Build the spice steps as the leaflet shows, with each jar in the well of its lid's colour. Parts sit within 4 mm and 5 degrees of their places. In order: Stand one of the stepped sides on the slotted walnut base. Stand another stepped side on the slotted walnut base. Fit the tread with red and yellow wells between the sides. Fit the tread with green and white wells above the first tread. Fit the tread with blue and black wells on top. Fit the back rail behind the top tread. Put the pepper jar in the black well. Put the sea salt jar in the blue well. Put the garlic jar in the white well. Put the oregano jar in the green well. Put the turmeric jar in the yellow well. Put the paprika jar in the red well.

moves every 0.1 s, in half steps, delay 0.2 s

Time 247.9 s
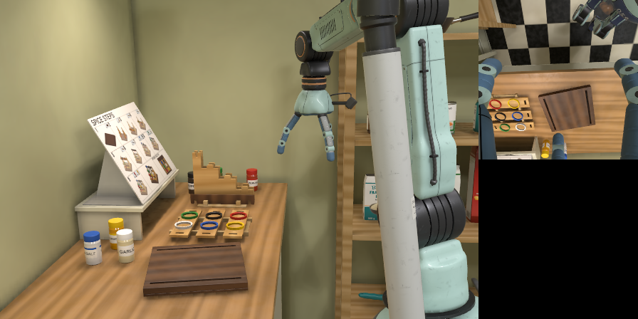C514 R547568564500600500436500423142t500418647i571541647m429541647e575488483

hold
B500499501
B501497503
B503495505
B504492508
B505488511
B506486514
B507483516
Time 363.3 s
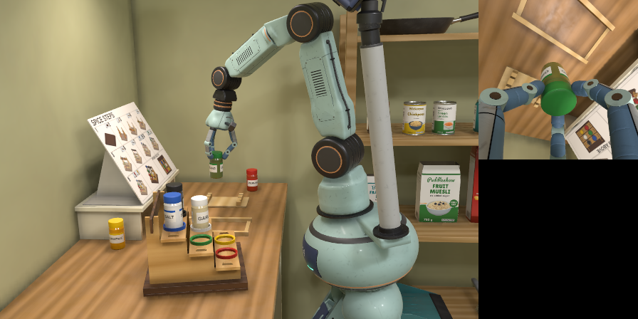C514 R480591660483599503402483507039t500472646i523514646m476513646e550489613

R524496377
R524498377497496499500
R522500376
R519502374
R517502375497498499500
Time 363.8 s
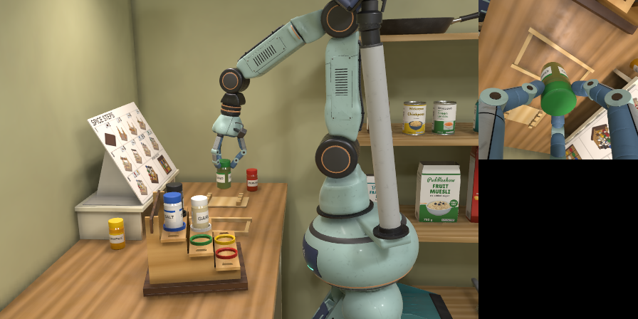C514 R487591626483599502402483504039t500472646i523514646m476513646e570487604

R515502374497496499500
R507504374498496501500
R502506372498496501500
R491504373497496499500m517492493
R479504374497496499500
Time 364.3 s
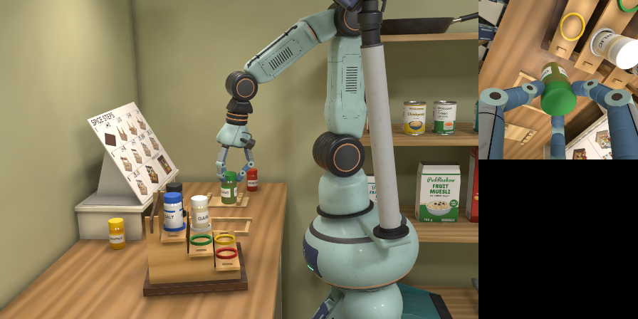C514 R491592592483599502401483502039t500472646i523514646m476513646e576487612

R464506377497494499500
R449508384497494499500
R438508404498494501500
R435510428498492501500
R450516455
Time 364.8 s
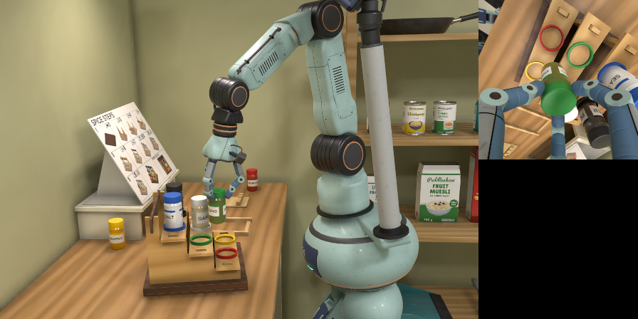C514 R482594560484599501401484497039t500472646i523514647m476514646e555488607

R470520478498496501500
R485512492
hold
hold
R500500500
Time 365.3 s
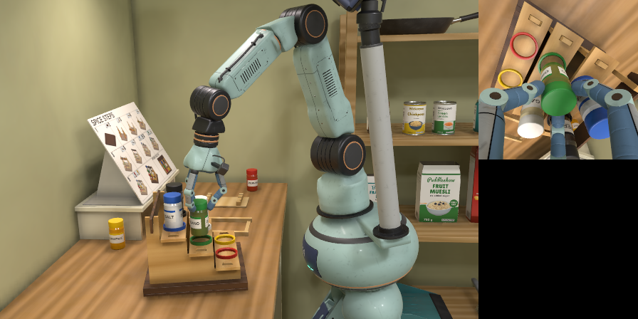C514 R473598552484599500402484493039t500473646i523514647m476514646e543492598

R500502500
R501508497499500498500
R503512497497500497500
R503514497
R502514499
R500514500
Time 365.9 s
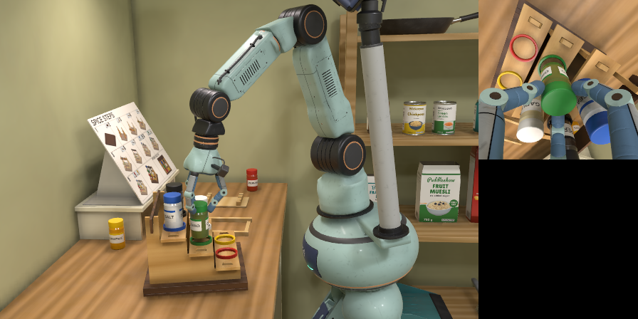C514 R473599551485599499401485493039t500473646i523514647m476514646e542492597

R500512500t500511496i487493495m512494496
R500506500t500504499i495498499m504498499
R500502500t500499500i501500500m499500500
Rt500497500i503501500m498501500
Rt500495500i504502500m496502500
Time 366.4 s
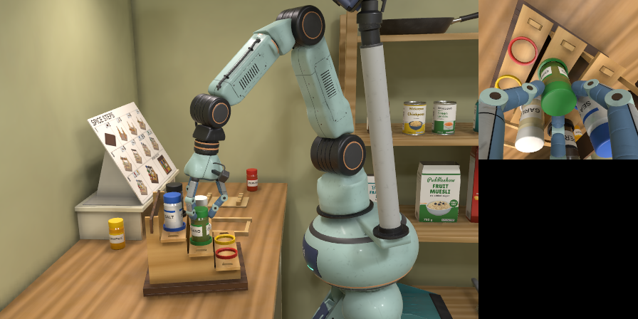C514 R473602551485599499401485493039t500472646i523514647m475514647e541493596

hold
Ri503502500m498501500
hold
Rm500501500
Ri501500500
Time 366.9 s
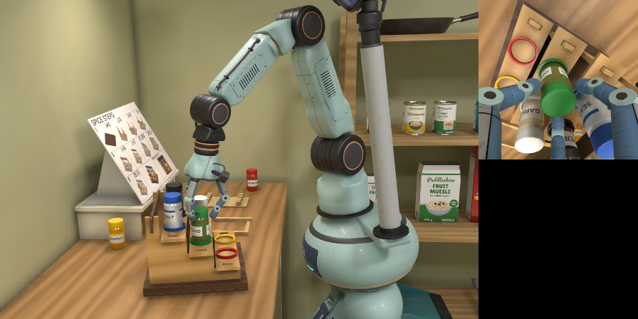C514 R473603551485599499401485493050t500467647i528517647m471516647e541493596

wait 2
R500476500t500495500i505502500m496502500
R499448503
R492426509501498497500
R481416519503498497500m498501500
R459428538505496496500
R440448555506492494500
